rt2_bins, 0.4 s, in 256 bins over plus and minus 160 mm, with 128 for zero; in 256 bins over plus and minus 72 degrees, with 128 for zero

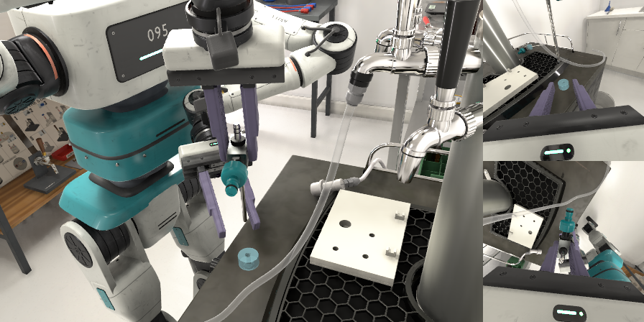R 417 -127 1126, -10 17 -98, -85 -52 0, 26. L 378 -100 955, 73 -54 -42, -59 -80 0, 47. Base. Camera 729 -500 1417, -54 65 -54, 80 60 -7

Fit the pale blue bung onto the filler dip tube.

0 128 128 128 128 128 128 255 128 128 123 128 128 129 162 128 128 128
